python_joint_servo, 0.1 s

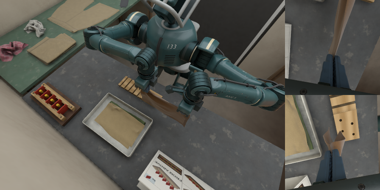R joints 112 4 -82 91 -67 99 0, 352 66 1003, -1 0 -100, -100 0 1, 3. L joints 118 63 -88 117 114 -107 -32, 356 264 1005, 0 0 -100, -100 0 0, 3. Torso joints 266. Base. Camera 643 270 1576, -39 -31 -87, -57 82 -4
right.servo_j([1.950, 0.064, -1.430, 1.586, -1.175, 1.723, 0.006])
right.gripper.move(0.003)
left.servo_j([2.053, 1.099, -1.535, 2.047, 1.991, -1.869, -0.553])
left.gripper.move(0.003)
torso.move(0.266)
base.move(0.000, 0.000, 0.000)

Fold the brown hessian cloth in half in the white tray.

right.gripper.move(0.005)
left.gripper.move(0.006)
